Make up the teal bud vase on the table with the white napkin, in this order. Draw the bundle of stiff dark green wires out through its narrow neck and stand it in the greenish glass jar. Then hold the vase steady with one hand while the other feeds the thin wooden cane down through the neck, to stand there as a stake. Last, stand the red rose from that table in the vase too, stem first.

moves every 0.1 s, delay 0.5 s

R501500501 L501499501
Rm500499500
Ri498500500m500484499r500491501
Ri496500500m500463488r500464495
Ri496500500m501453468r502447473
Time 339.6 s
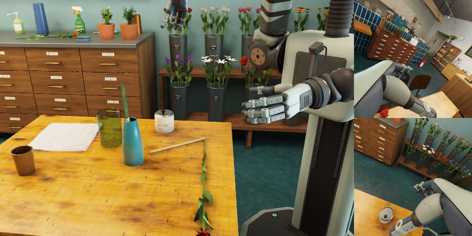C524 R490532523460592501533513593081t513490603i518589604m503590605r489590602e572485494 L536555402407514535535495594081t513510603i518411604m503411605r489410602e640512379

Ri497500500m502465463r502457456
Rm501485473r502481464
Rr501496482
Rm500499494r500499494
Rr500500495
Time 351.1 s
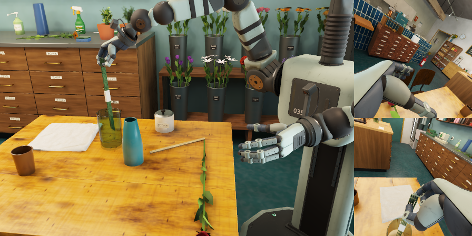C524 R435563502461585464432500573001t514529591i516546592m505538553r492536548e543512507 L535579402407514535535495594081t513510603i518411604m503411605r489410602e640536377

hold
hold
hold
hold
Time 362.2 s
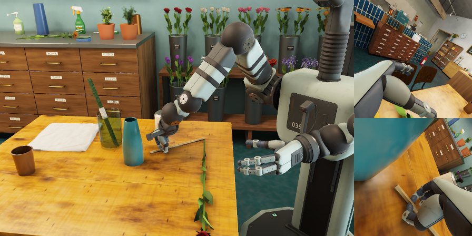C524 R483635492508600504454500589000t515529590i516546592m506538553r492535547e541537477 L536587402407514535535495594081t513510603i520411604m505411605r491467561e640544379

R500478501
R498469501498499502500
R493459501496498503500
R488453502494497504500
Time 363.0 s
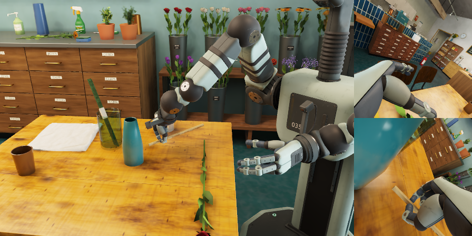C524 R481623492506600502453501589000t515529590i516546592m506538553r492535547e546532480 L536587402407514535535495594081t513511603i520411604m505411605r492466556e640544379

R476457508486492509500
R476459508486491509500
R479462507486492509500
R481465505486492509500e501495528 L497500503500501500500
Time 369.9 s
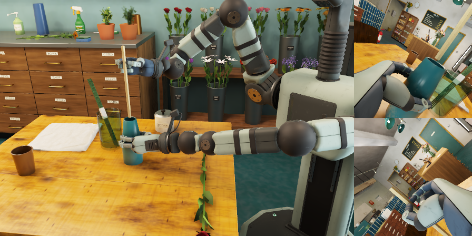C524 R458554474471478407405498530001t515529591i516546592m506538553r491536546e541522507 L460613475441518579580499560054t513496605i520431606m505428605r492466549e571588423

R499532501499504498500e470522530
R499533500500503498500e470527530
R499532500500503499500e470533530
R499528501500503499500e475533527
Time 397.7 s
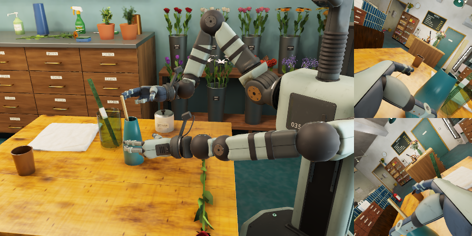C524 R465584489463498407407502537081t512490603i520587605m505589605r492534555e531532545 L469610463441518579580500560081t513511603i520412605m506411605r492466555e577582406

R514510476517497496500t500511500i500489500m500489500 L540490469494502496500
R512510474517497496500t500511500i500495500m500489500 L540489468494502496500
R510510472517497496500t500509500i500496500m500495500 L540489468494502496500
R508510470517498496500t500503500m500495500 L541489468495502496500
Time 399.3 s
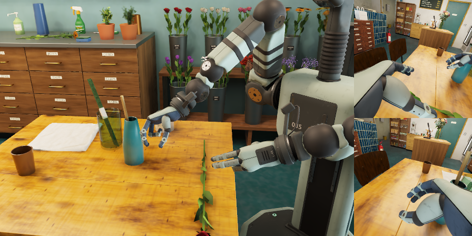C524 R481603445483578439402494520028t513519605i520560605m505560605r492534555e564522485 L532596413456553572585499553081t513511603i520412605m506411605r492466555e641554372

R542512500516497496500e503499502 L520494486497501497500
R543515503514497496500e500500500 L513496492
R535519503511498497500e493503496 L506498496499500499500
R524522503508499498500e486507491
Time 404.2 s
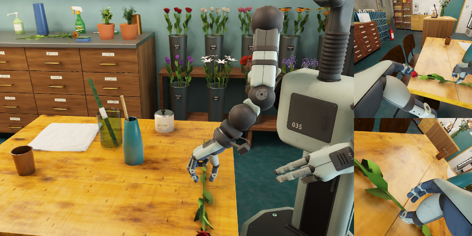C524 R515625435499600492400500508028t513519605i520560605m505559605r492534555e561526480 L560589391465567566587496549081t513511603i520412605m506411605r492466555e669559375

R500505501t500499500i500501500m499500500e493504497
R500505501t500505499i500498499m500497499r500500499e494504497
R500505501t500501500i500498500m500499500r500499500e494504497
R500505501t500502500i500499500m500499500r500499500e494504497
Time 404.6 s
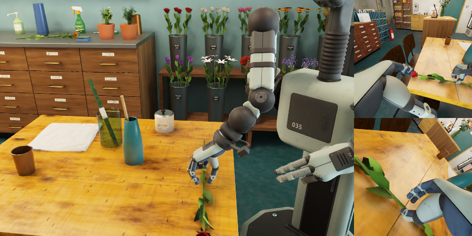C524 R515627435499600492400500508022t513523604i520558605m506558605r492534555e559527479 L560590391465567566587496549081t513511603i520412605m506411605r492466555e669560375

R500505501t500505499i500497500m500497499r500500499e494504498
R500505501t500498500i500499500m500500501r500501500e493505498
R500505501m500501500e494505497
R500499501m500502501r500500501e500501499
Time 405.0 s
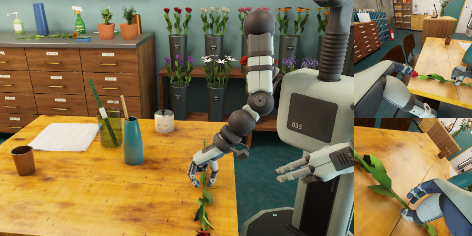C524 R515629435499600491400500508019t513525604i520557605m505556605r492534555e556529478 L560589391465567566587496549081t513511603i520412605m506411605r492466555e669559375

R501499501m500503501
hold
hold
hold
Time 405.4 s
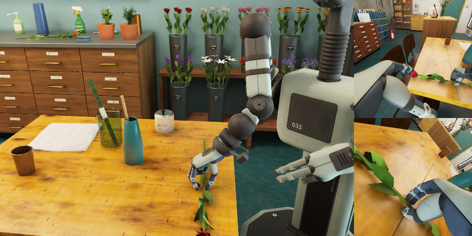C524 R514632435498600491400499508016t513525604i520555605m505553604r492534555e553531477 L560589391465567566587496549081t513511603i520412605m506411605r492466555e669560375

hold
Rm500501501
R500498501t500503500i500497500m500497500
R500496501t500504500i500496500m500496500
R500496501i500496500m500495500
Rt500503500i500496500m500496500
Rt500503500i500496500m500496500
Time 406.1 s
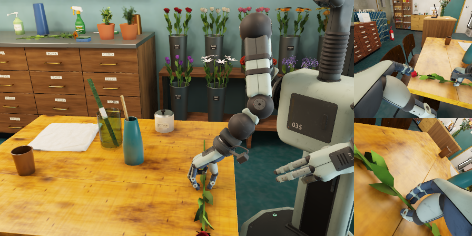C524 R515631435499600491400499508020t513523604i520555605m505555605r492534555e553530477 L560589391465567566587496549081t513511603i520412605m506411605r492466555e669560375

Rt500503500i500496500m500495500
Rt500503500i500495500m500495500
Rt500503500i500495500m500495500
Rt500499500i500495500m501500500
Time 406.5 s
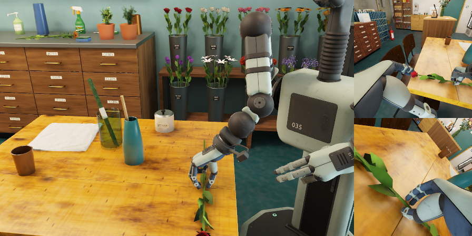C524 R515630435499600491400500508012t513526604i520551605m505551605r492534555e553530478 L560589391465567566587496549081t513511603i520412605m506411605r492466555e669560375

Rt500503499i499499499m500499499
R501500501t501508497i499498498m500497498r500500498
Rt501510497i499498498m499496498
Rr500500497
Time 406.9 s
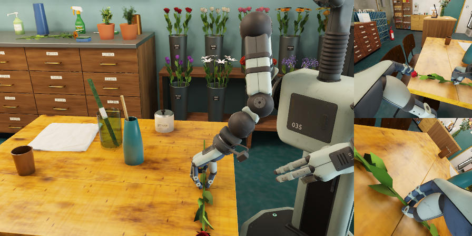C524 R515630435499600491400500508005t513529605i520546606m505546606r492534555e553530478 L560589391465567566587496549081t513511603i520412605m506411605r492466555e669560375

Ri499496499
Rt500507498r500500498
Rr500500498
hold
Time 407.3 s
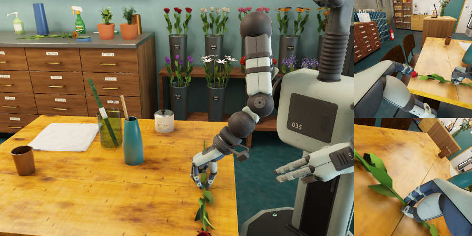C524 R515630435499600491400500508003t513530604i520546605m505546605r492534554e553530478 L560589391465567566587496549081t513511603i520412605m506411605r492466555e669560375

Rr500500498
hold
Rr500500498
hold
hold
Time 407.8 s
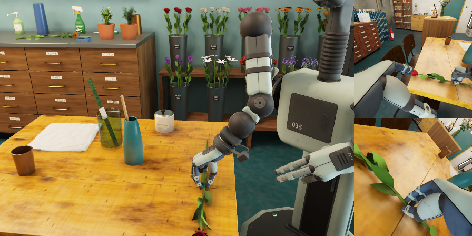C524 R515630435499600491400500508003t513530604i520546605m505545605r492534551e553530478 L560589391465567566587496549081t513511603i520412605m506411605r492466555e669560375

Rr500501499
hold
hold
hold
Rr500501499
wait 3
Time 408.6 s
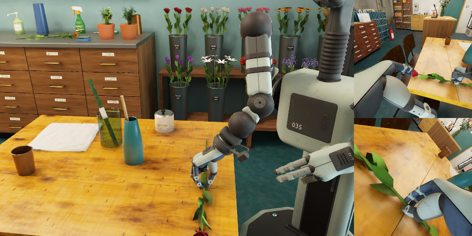C524 R515630435499600491400500508003t513530604i520546605m505545605r492535548e553530478 L560589391465567566587496549081t513511603i520412605m506411605r492466555e669560375

hold
hold
hold
hold
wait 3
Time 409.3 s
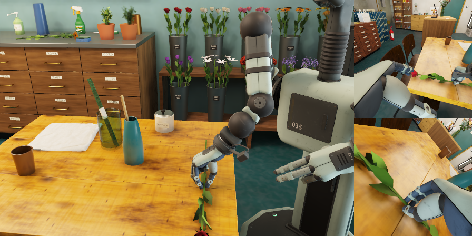C524 R515630435499600491400500508003t513530604i520546605m505545605r492536547e553530478 L560589391465567566587496549081t513511603i520412605m506411605r492466555e669560375

R500495501
R500489501
R500481501
R499473501499499500500
R496463502497500500500
R493454503494500500500
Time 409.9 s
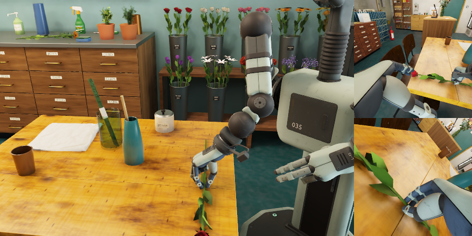C524 R515630435499600491400500508003t513530604i520546605m505545605r492536547e554529479 L560589391465567566587496549081t513511603i520412605m506411605r492466555e669560375

R490449504491500500500
R489448506490500500500e496486541
R488448507489500501500e484492544
R486449508488500501500e476498545
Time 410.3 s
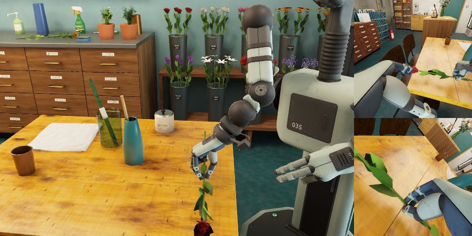C524 R514618435499599489400500508003t513530604i520545605m505545605r492536547e556524486 L560589391465567566587496549081t513511603i520412605m506411605r492466555e669560375

R485449511487500501500e473504545
R485450513486501501500e474508543
R485451515485501501500e474512541
R485452517485500501500e475515538
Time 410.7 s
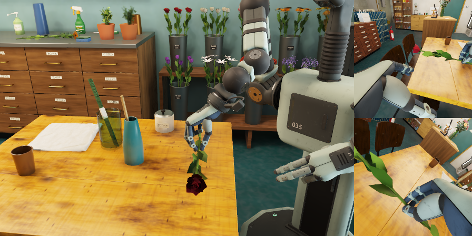C524 R510598436499597477400500507003t513530604i520545605m505545605r492536547e556518500 L560589391465567566587497549081t513511603i520412605m506411605r492466555e669560375

R484453520485500501500t499507498e481516537
R484455522485500501500e490514535
R484455524484500502500e493514534
R484455526484501502500e490518531
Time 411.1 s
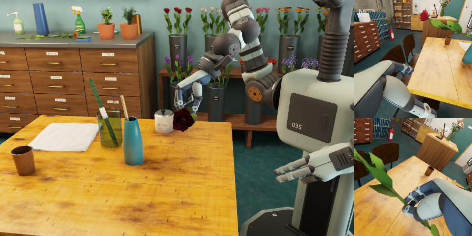C524 R502572441497589455400501508003t513530604i520545605m505545605r492536547e542521525 L560589391465567566587496549081t513511603i520412605m506411605r492466555e669560375

R482457527483501501500e487521527
R481459527482500501500e487523525
R480461528482500501500e488523522
R480464528482500501500e489523519
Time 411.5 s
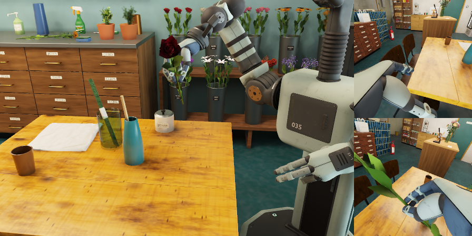C524 R495552450496576435400501508003t511530604i519545605m505545605r492536547e536527542 L560589391465567566587496549081t513511603i520412605m506411605r492466555e669560375

R480468527482500502500e486525516
R480473525481501502500e483527512
R479478522481501501500e483528509
R478482519482500501500e485528508
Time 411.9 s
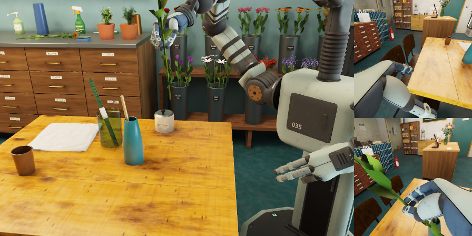C524 R487535460495559419400502508003t511530604i519545605m505545605r492536547e532535551 L559589391465567566587496549081t513511603i520412605m506411605r492466555e669560375

R477487516482500501500t501508498e487528507
R477491512482500501500
R480496507484500501500
R484500502487500501500
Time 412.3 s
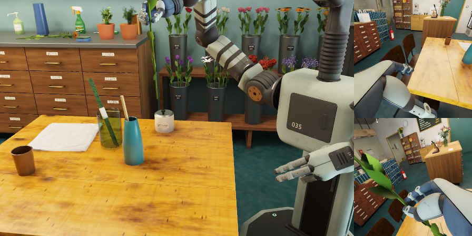C524 R478521471493533406400502508003t511530604i519545605m505545605r492536547e526546558 L559589391465567566587496549081t513511603i520412605m506411605r492466555e669560375

R489502500491500501500
R493502499494500501500
hold
R501500500499500500500
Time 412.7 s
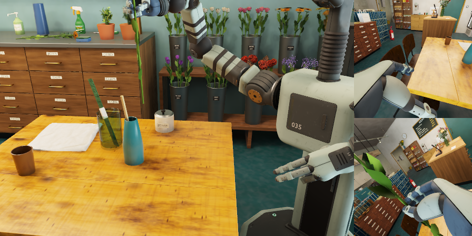C524 R466515477493504400400503507003t512530604i519545605m505545605r492536547e520560562 L559589391465567566587496549081t513511603i520412605m506411605r492466555e669560375

R502499500
hold
hold
hold
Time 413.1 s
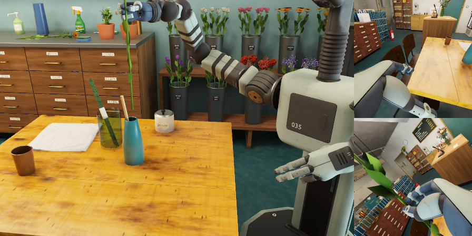C524 R462516477493494400400503507003t512530604i519545605m505545605r492536547e519564563 L559589391465567566587496549081t513511603i520412605m506411605r492466555e669560375

R502499500
R502499499
hold
R502499500
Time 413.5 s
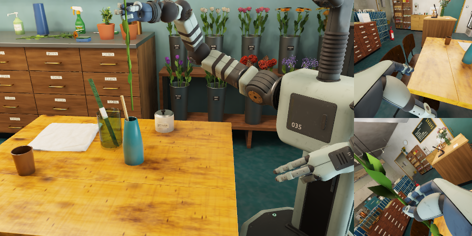C524 R462516477493494400400503507003t512530604i519545605m505545605r492536547e519564563 L559589391465567566587496549081t513511603i520412605m506411605r492466555e669560375

hold
Rt502508498
hold
hold
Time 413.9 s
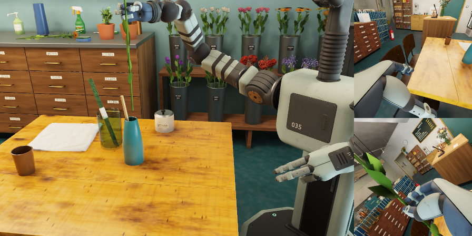C524 R462516476493494400400503507003t512530604i519545605m505545605r492536547e519564563 L559589391465567566587496549081t513511603i520412605m506411605r492466555e669560375

hold
hold
hold
hold
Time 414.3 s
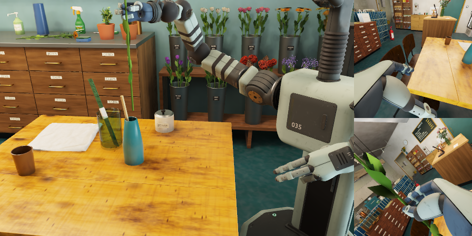C524 R462516476493494400400503507003t512530604i519545605m505545605r492536547e519564563 L559589391465567566587496549081t513511603i520412605m506411605r492466555e669560375

hold
hold
hold
hold
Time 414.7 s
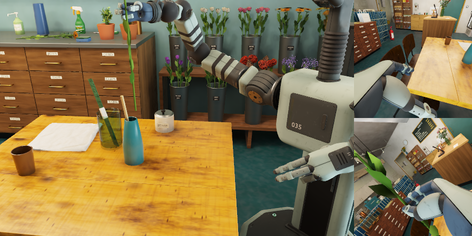C524 R462516476493494400400503507002t512530604i519545605m505545605r492536547e519564563 L559589391465567566587496549081t513511603i520412605m506411605r492466555e669560375

hold
hold
hold
hold
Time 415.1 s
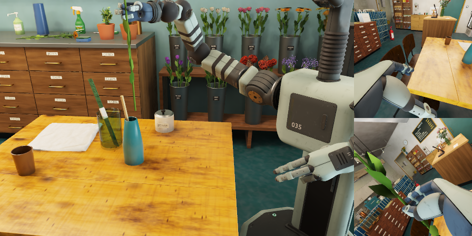C524 R462516476493494400400503507002t512530604i519545605m505545605r492536547e519564563 L559589391465567566587496549081t513511603i520412605m506411605r492466555e669560375

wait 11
Rt500508497m500498499
hold
hold
hold
hold
hold
hold
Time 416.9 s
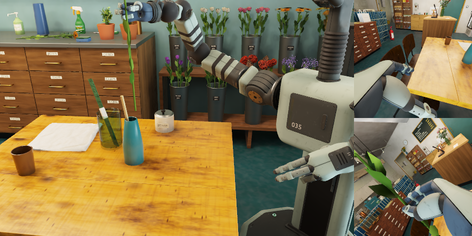C524 R462516476493494400400503507002t512530604i519545605m505545605r492536547e519564563 L559589391465567566587496549081t513511603i520412605m506411605r492466555e669560375

hold
hold
hold
R499506501499500500500
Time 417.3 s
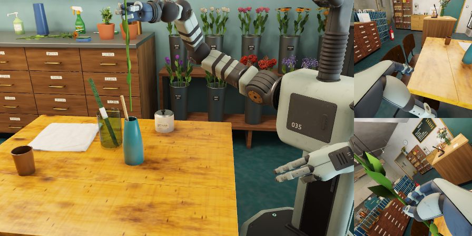C524 R462516476493494400400503507002t512530604i519545605m505546605r492536547e519564563 L559589391465567566587496549081t513511603i520412605m506411605r492466555e669560375

R498513502
R498516502499500500500
R499516501
R500516499
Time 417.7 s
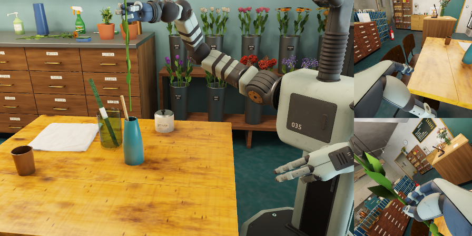C524 R462516476493494400400503507002t512530604i519545605m505546605r492536547e519564563 L559589391465567566587496549081t513511603i520412605m506411605r492466555e669560375

R501517497501500500500
R501523495503500500500
R501529493504500500500
R501533492504500500500t502508498m500497499
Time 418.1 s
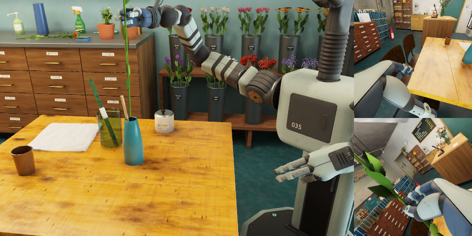C524 R461521477493493401400503507002t512530604i519545605m505546605r492536547e519568565 L559589391465567566587496549081t513511603i520412605m506411605r492466555e669560375

R501535492505500500500
R501535492505500499500
R501533492505500499500
R501529493504500500500
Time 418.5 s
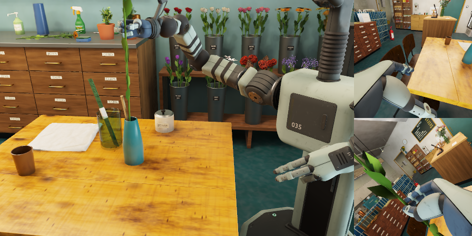C524 R461531475493496400400503507002t512530604i519545605m505546605r492536547e520574568 L559589391465567566587496549081t513511603i520412605m506411605r492466555e669560375

R501523494504500500500
R501516495
R501510495502500500500
R501505497
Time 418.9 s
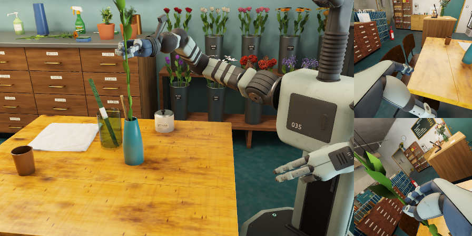C524 R461545472492502400400503508002t512530604i519545605m505546605r492536547e520577569 L559589391465567566587496549081t513511603i520412605m506411605r492466555e669560375

R501501499
hold
hold
hold
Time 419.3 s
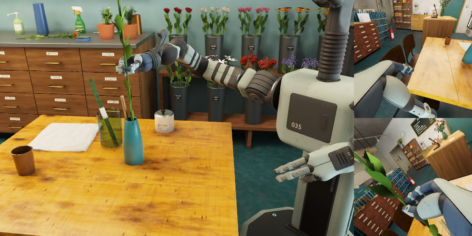C524 R461557468492508401400503508002t512530604i519545605m505546605r492536547e520580570 L559589391465567566587496549081t513511603i520412605m506411605r492466555e669560375

hold
hold
hold
hold
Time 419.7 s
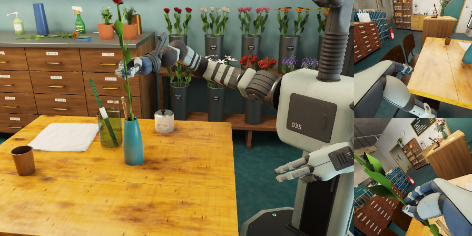C524 R461558468492509401400503508002t512530604i519545605m505546605r492536547e520580570 L559589391465567566587496549081t513511603i520412605m506411605r492466555e669560375

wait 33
Rt500505498i500498499m500498499
Rt500501500i500499500m500499500
Rt500499500i500501500m500501500
hold
Rt500499500i500501500m500502500
Ri500502500
Rt500496500i500504500m500504500
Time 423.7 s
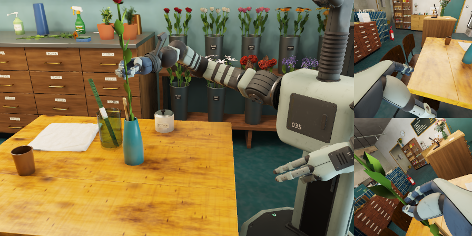C524 R461558468492509401400503508003t512530604i520545605m505546605r492536547e520580570 L559589391465567566587496549081t513511603i520412605m506411605r492466555e669560375

Rt501493500i500509500m500508500r500499503
Rt501490500i500511500m500511500r500498505
Rt500489500i500512500m500512500r500498506
Rt500489500i500512500m500512500r500499505
